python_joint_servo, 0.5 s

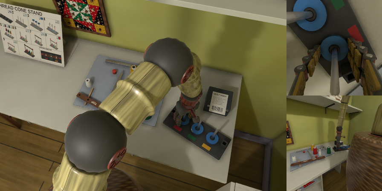R joints 46 40 39 80 2 20 -64, 422 -406 862, 1 0 -100, -27 96 0, 57. Torso joints 412. Base. Camera -16 -197 1931, 49 -2 -87, -13 -99 -4
arm.servo_j([0.809, 0.702, 0.687, 1.390, 0.028, 0.350, -1.109])
arm.gripper.move(0.057)
torso.move(0.412)
base.move(0.000, 0.000, 0.000)

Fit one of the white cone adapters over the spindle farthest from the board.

arm.servo_j([0.809, 0.679, 0.686, 1.407, 0.028, 0.357, -1.108])
arm.gripper.move(0.067)
